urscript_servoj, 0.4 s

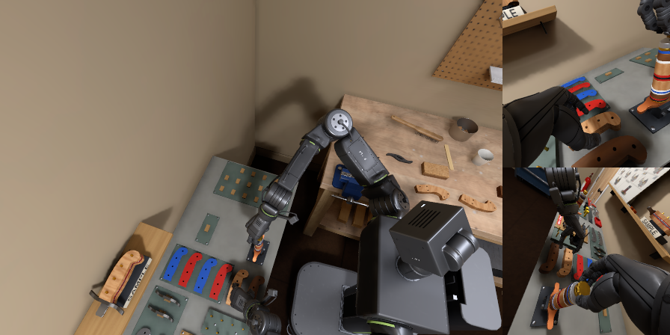R joints 123 38 -118 116 101 -40 17, 458 -40 183, -3 -3 -100, 53 84 -4, 19, tips 11 24 105, 21 55 106, 5 57 105, -8 34 52, -17 33 47. L joints 106 58 -124 128 42 -37 96, 474 122 83, 0 -40 -92, -99 12 -5, 24, tips 13 -14 104, 13 -64 106, 6 -36 62, -8 -34 55, -18 -33 50. Torso joints 741. Base. Camera 409 237 1122, 14 -50 -86, -97 -25 -1
servoj([2.1416, 0.6619, -2.0532, 2.0315, 1.7650, -0.6995, 0.3013]) # right
rq_move(195) # right
set_thumb([0.011, 0.024, 0.105]) # right
set_index([0.021, 0.055, 0.106]) # right
set_middle([0.005, 0.057, 0.105]) # right
set_ring([-0.008, 0.034, 0.052]) # right
set_little([-0.017, 0.033, 0.047]) # right
servoj([1.8585, 1.0097, -2.1656, 2.2319, 0.7274, -0.6466, 1.6813]) # left
rq_move(180) # left
set_thumb([0.013, -0.014, 0.104]) # left
set_index([0.013, -0.064, 0.106]) # left
set_middle([0.006, -0.036, 0.062]) # left
set_ring([-0.008, -0.034, 0.055]) # left
set_little([-0.018, -0.033, 0.050]) # left
set_torso([0.741])
set_base([0.000, 0.000, 0.0000])

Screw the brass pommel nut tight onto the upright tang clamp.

servoj([2.3283, 0.3709, -2.1361, 2.1359, 1.4029, -1.1001, 1.8058]) # right
rq_move(242) # right
set_thumb([0.016, 0.047, 0.096]) # right
set_index([0.018, 0.043, 0.102]) # right
set_middle([0.005, 0.047, 0.101]) # right
set_ring([-0.008, 0.034, 0.049]) # right
set_little([-0.017, 0.033, 0.045]) # right
servoj([1.8619, 1.0124, -2.1656, 2.2360, 0.7288, -0.6489, 1.6806]) # left
set_index([0.013, -0.065, 0.106]) # left
set_torso([0.740])
set_base([0.000, 0.000, -0.0005])
